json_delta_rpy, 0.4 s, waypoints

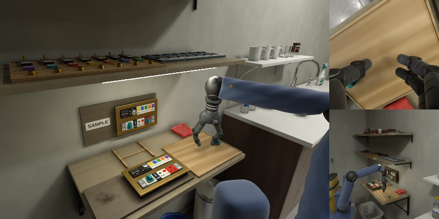R 612 -137 76, 0 6 -100, 13 99 6, 50, tips 0 -37 177, 15 35 178, -15 35 178. Base. Camera -209 233 602, 91 -17 -38, -17 -98 2

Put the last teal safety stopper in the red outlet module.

{"arm": {"position": {"x": 46.5, "y": -71.4, "z": -2.0}, "rotation": {"roll": -0.3, "pitch": -0.6, "yaw": -28.5}, "thumb": {"thumb_x": 0.0, "thumb_y": 0.2, "thumb_z": -0.3}, "index": {"index_x": 0.0, "index_y": 0.6, "index_z": -0.1}, "middle": {"middle_x": 0.0, "middle_y": -0.1, "middle_z": 0.0}}, "base": {"forward": -0.2, "left": 0.9, "turn_left": 0.0}}
